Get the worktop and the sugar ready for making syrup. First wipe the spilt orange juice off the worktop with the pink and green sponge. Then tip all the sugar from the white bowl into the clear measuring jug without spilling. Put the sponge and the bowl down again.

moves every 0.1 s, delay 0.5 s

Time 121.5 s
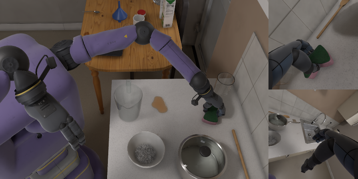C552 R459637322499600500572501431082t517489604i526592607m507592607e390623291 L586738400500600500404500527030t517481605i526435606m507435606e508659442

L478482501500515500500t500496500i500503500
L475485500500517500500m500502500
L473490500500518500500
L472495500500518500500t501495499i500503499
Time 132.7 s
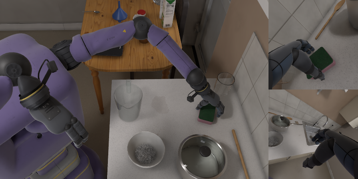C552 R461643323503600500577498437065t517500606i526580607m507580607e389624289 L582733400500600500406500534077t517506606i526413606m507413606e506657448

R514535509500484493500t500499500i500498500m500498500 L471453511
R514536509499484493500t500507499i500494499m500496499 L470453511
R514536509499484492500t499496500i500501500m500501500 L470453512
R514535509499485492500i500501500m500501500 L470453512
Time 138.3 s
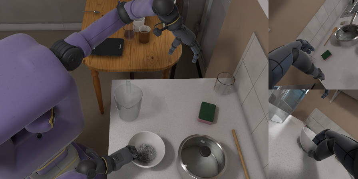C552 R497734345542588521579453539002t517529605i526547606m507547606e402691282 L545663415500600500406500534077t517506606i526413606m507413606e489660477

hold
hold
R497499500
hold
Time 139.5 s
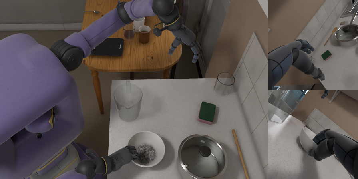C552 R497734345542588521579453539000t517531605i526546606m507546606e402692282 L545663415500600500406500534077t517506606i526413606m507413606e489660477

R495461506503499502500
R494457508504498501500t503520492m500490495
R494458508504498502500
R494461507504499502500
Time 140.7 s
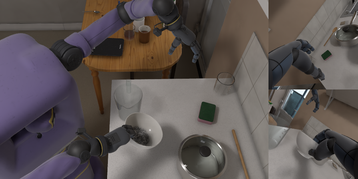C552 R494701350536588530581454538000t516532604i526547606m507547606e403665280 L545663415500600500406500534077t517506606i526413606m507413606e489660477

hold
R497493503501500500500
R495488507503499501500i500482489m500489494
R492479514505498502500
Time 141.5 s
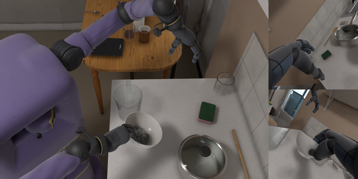C552 R494700351535588531581455537000t516532604i526547606m507547606e403664280 L545663415500600500406500534077t517506606i526413606m507413606e490660477

R484476529512496506500
R483485530513495507500
R482492531515495508500
R482497532515495509500
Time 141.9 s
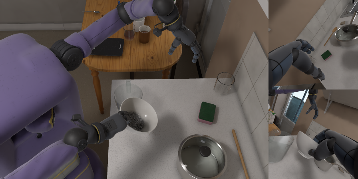C552 R490689360528586542583456535000t516532604i526546606m507547606e404658282 L545663415500600500406500534077t517506606i526413606m507413606e490660477

R482498533515495509500
R482499533516495509500
R482499532516496509500e509515510
R484499527514497509500
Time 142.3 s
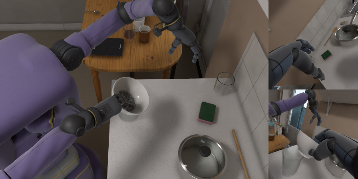C552 R483681373516580558585459533000t516532604i526546606m507546606e405656285 L545663415500600500406500534077t517506606i526413606m507413606e490660477

R487498522513498510500
R490498516512499513500
R493498510510500514500
R495498505509501514500
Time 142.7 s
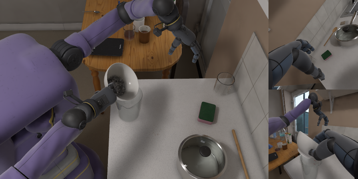C552 R476680388501566576589464530000t516532604i526546606m507546606e409663288 L545663415500600500406500534077t517506606i526413606m507413606e489660477

R497498503509502514500
R498499503509502513500
R498499503509501512500
R499499502508501511500
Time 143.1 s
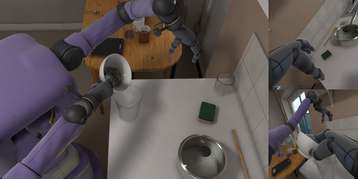C552 R472680397489550586593476527000t516532604i526546606m507546606e412668292 L545663415500600500406500534077t517506606i526413606m507413606e489660477

R499499501507501510500
R498499501505501507500t503519493
R498499501503501504500
R498498501502500501500
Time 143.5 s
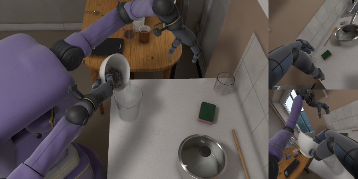C552 R471680399482536591597493522000t516532604i526546606m507546606e413671293 L545663415500600500406500534077t517506606i526413606m507413606e489660477

hold
hold
hold
hold
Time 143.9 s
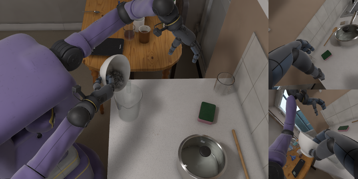C552 R471680399479525594598504521000t516532605i526546606m507546606e413675293 L545663415500600500406500534077t517506606i526413606m507413606e489660477

hold
hold
hold
hold
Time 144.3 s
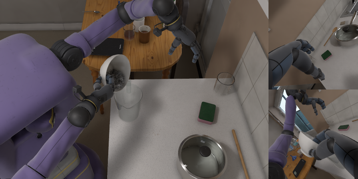C552 R471680399479524595598505521000t516532605i526546606m507546606e413676294 L545663415500600500406500534077t517506606i526413606m507413606e489660477

R498498499502500501500t504519492m500488493
R499499499503500502500
R501500498506501504500
R502500497508501506500
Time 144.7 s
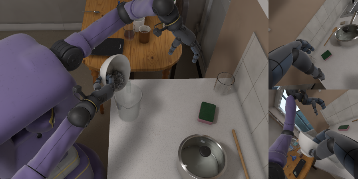C552 R471680399479525595598505521000t516532605i526546606m507546606e413676294 L545663415500600500406500534077t517506606i526413606m507413606e489660477

R504500495509500508500e499521503
R505500495510499509500e499519504
R505499495510499509500e499517505
R505499496509498509500e500515506
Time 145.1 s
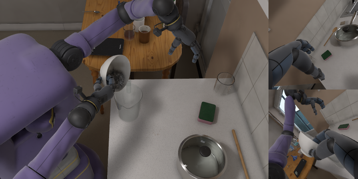C552 R472680399478522595598507521000t516532605i526546606m507546606e413678294 L545663415500600500406500534077t517506606i526413606m507413606e489660477

R505499496508498508500
R504499496507499508500e501509505
R503498496507499507500
R503498496506499506500
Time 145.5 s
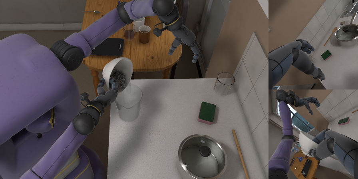C552 R474681397476506597596517522000t516532605i526546606m507546606e413684294 L545663415500600500406500534077t517506606i526413606m507413606e489660477

R503498496506499506500e501508505
R504498496507499507500e501505504
R504498497507499507500
R504498497506499506500
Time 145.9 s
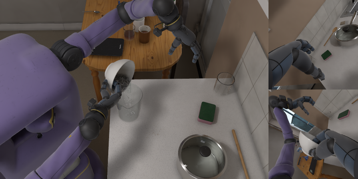C552 R477681395475493596593526527000t516532605i526546606m507546606e412689296 L545663415500600500406500534077t517506606i526413606m507413606e489660477

R503498497506499506500
R503498497507499507500e500504504
R504498496507499507500
R504499496506499506500
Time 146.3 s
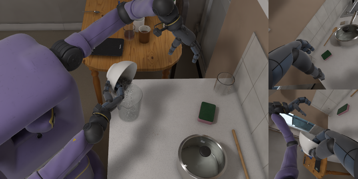C552 R479681394474481595589533531000t516532605i526546606m507546606e412692297 L545663415500600500406500534077t517506606i526413606m507413606e489660477

R503500496506499506500e501504505
R504499496506499507500
R504499497506499507500
R503499497507499507500e501504504
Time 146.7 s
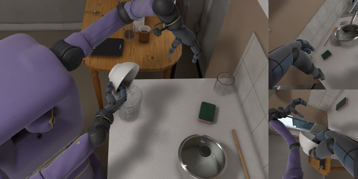C552 R482680392476470592585540535000t516532605i526546606m507546606e412694299 L545663415500600500406500534077t517506606i526413606m507413606e489660477

R503499497506499506500
R502499497505500505500
R501499499504500503500
R500499499503500502500
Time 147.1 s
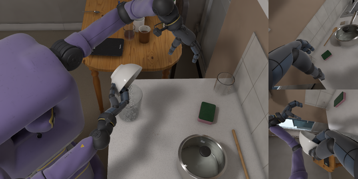C552 R484681390478460589580545540000t516532605i526546606m507546606e413695300 L545663415500600500406500534077t517506606i526413606m507413606e489660477

hold
hold
hold
hold
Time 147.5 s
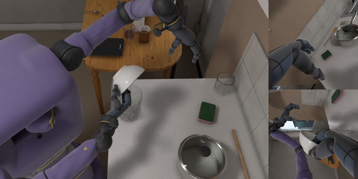C552 R486681389481452586575549544000t516532605i526546606m507546606e413696301 L545663415500600500406500534077t517506606i526413606m507413606e489660477

hold
hold
R499497498499500498500
R499496495497500497500
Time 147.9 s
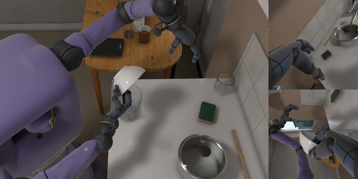C552 R487681389482450585575549545000t516532605i526546606m507546606e413697302 L545663415500600500406500534077t517506606i526413606m507413606e489660477

R500494491494501494500
R501492488491501491500
R502491485488501489500
R502491484487501489500e501474490
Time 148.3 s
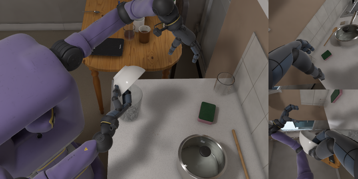C552 R487681389482451585575549545000t516532605i526546606m507546606e413697302 L545663415500600500406500534077t517506606i526413606m507413606e489660477

R502493483487501488500
R502493483487501488500
R503496484487501488500
R502496485487501487500
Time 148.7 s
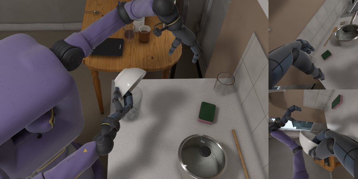C552 R488679385478463590580546538000t516532605i526546606m507546606e413693299 L545663415500600500406500534077t517506606i526413606m507413606e489660477

R502497485487501487500
R502497485487501487500
R502498485487501488500
R501497486487501488500
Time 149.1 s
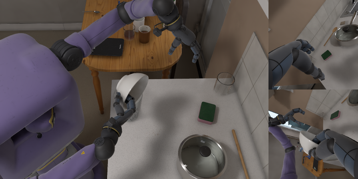C552 R490678377475486596588539528000t517531605i526546606m507546606e413682295 L545663415500600500406500534077t517506606i526413606m507413606e489660477

R501498487487501487500
R501500487487501487500
R501502487487500487500
R501505487487500487500
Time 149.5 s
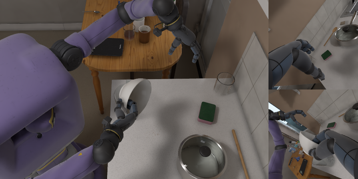C552 R491678371476511597594527520000t517532605i526546606m507546606e412676292 L545663415500600500406500534077t517506606i526413606m507413606e489660477

R500508488487500487500
R500510488487500487500e496493495
R500513489487500487500e496495495
R500517489487500487500e497504495
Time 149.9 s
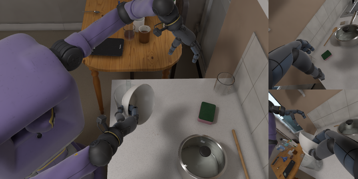C552 R493680365481534592598513515000t517532605i526546606m507546606e411670289 L545663415500600500406500534077t517506606i526413606m507413606e489660477

R500522489488500487500e498512495
R501525490488500487500e497511495
R500526490487500487500e497507495
R500526490487500487500e498510496
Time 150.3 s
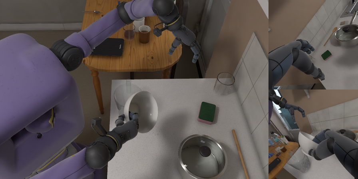C552 R494685359489555583599498514000t517531605i526546606m507546606e409667287 L545663415500600500406500534077t517506606i526413606m507413606e489660477

R500526491487500487500e497513496
R499527492487500487500
R499527492487499487500
R499526492487499487500
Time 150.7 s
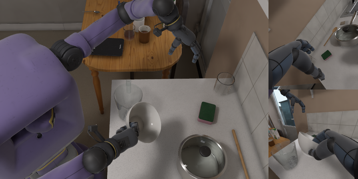C552 R495696354501571570597482517000t517531605i526546606m507546606e407669284 L545663415500600500406500534077t517506606i526413606m507413606e490660477

R499523494489500489500
R499518496492500491500
R498516497493499493500
R498518497493499493500
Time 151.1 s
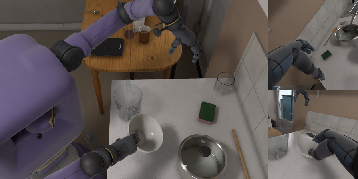C552 R496709350515582555592469522000t517531605i526546606m507546606e405672282 L545663415500600500406500534077t517506606i526413606m507413606e490660477

R498520497494500493500
R498519497496500495500
R498516498498500497500
R499514500
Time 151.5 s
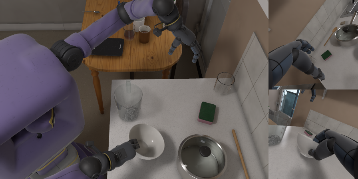C552 R497719347526587542587460529000t517531605i526546606m507546606e406669283 L545663415500600500406500534077t517506606i526413606m507413606e490660477

R499514500
R498510500
R498507500
hold
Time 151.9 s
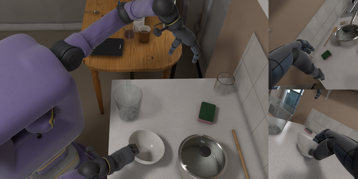C552 R497728345532588535583456533000t517532605i526546606m507546606e404680282 L545663415500600500406500534077t517506606i526413606m507413606e490660477

Ri500485491
hold
hold
R498500501499500501500t502513496i500491496m500494497
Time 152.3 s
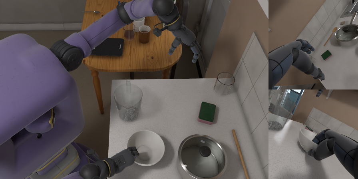C552 R497733345533587535583455533000t517531605i526545605m507545605e404686282 L545663415500600500406500534077t517506606i526413606m507413606e490660477

Rt500502499i500498499m500499499
Rt500498500i500502500m500502500
Rt500497500i500504500m500504500
Rt500494500i500510501m500508500
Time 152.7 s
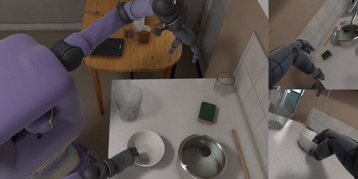C552 R497734345533587535583455533000t517530605i526545605m507545605e404686283 L545663415500600500406500534077t517506606i526413606m507413606e490660477

Rt501487500i500516501m500514501
Rt501491500m500514501
Rt500495500
hold
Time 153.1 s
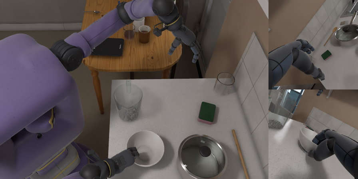C552 R497734345533588535583456534003t516527605i526546605m507546605e404686283 L545663415500600500406500534077t517506606i526413606m507413606e490660477

hold
hold
hold
R498497500
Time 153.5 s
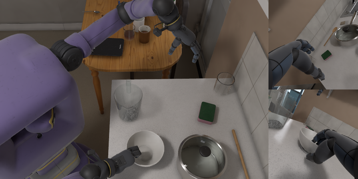C552 R497734345533588535583456534028t517517605i526561606m507561606e404686283 L545663415500600500406500534077t517506606i526413606m507413606e490660477

R496493500
R494486499
R492477498
R490469497
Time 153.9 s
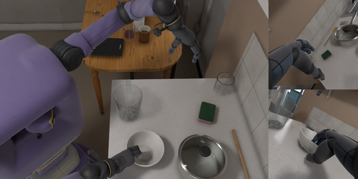C552 R497734346532588535583456534030t516517605i526563606m507563606e404686283 L545663415500600500406500534077t517506606i526413606m507413606e490660477

R488464496
R487460496
R486458496
R487461497
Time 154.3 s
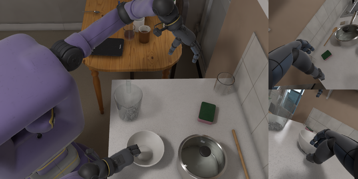C552 R496730345533588535583456533030t516517605i526563606m507563606e404685282 L545663415500600500406500534077t517506606i526413606m507413606e490660477

R490471498
R493482499
hold
R497497500
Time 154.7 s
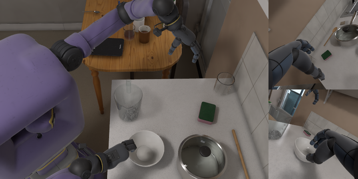C552 R492715343533588535583456533030t516517605i526563606m507563606e400675277 L545663415500600500406500534077t517506606i526413606m507413606e490660477

hold
hold
hold
hold
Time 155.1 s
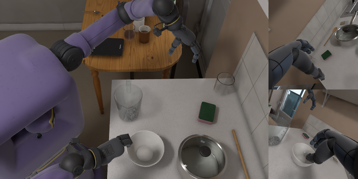C552 R489704342533588535583456533030t516517605i526563606m507563606e397666274 L545663415500600500406500534077t517506606i526413606m507413606e490660477

hold
hold
hold
hold
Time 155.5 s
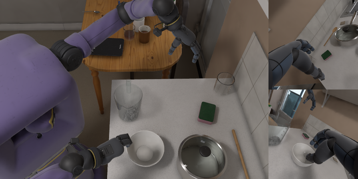C552 R489704342533588535583456533030t516517605i526563606m507563606e397666274 L545663415500600500406500534077t517506606i526413606m507413606e490660477

hold
hold
hold
hold
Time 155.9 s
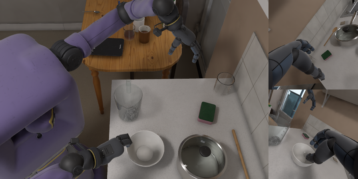C552 R489704342533588535583456533030t516517605i526563606m507563606e397666274 L545663415500600500406500534077t517506606i526413606m507413606e490660477

hold
hold
hold
hold
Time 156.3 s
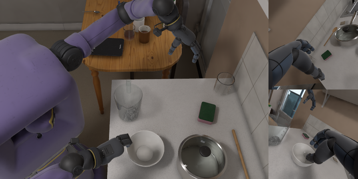C552 R489704342533588535583456533030t516517605i526563606m507563606e397666274 L545663415500600500406500534077t517506606i526413606m507413606e490660477

hold
hold
hold
hold
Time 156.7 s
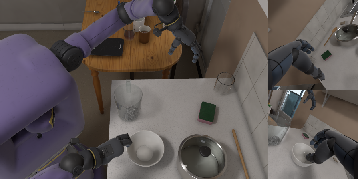C552 R489704342533588535583456533030t516517605i526563606m507563606e397666274 L545663415500600500406500534077t517506606i526413606m507413606e490660477

done
